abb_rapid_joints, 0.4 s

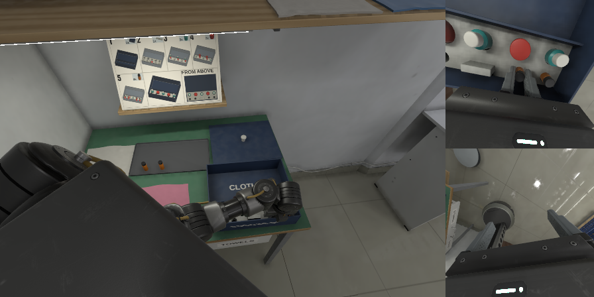R joints -35 127 17 112 -57 19 135, 437 -486 409, 0 0 -100, 0 -100 0, 110. L joints 18 -1 -27 76 -28 -91 98, 485 92 46, 9 10 -99, 69 -73 -1, 19. Torso joints 939. Base. Head 38 50. Camera 111 47 830, 51 39 -77, 61 -79 0
T_ROB_R: MoveAbsJ [-35.4,127.4,17.4,111.8,-56.9,19.1,134.8], vmax, fine, tool0;
T_ROB_R: g_MoveTo 110.0;
T_ROB_L: MoveAbsJ [17.8,-1.4,-27.4,76.3,-27.7,-91.0,97.7], vmax, fine, tool0;
T_ROB_L: g_MoveTo 18.9;
Set_torso [938.5];
Set_base [0.0,0.0,0.0];
Set_head [37.9,50.0];

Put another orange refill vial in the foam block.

T_ROB_L: MoveAbsJ [17.8,-1.3,-27.4,76.4,-27.7,-90.9,97.7], vmax, fine, tool0;
T_ROB_L: g_MoveTo 33.9;
Set_base [0.1,0.0,0.0];
